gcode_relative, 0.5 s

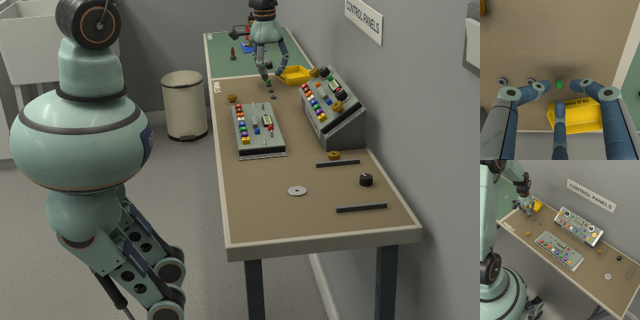R 406 233 42, 0 0 -100, 49 87 0, 34, tips 0 -24 147, 22 13 147, -22 13 146. Base. Camera 231 -1361 542, 4 90 -43, 99 -8 -7

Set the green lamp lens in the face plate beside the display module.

G91 G1 X-0.6 Y-1.9 Z-21.4 A0.0 B0.0 C0.0 S15.2
M100 (thumb) 0.0 8.3 0.1
M100 (index) -6.6 -3.3 0.1
M100 (middle) 4.8 -2.5 0.1
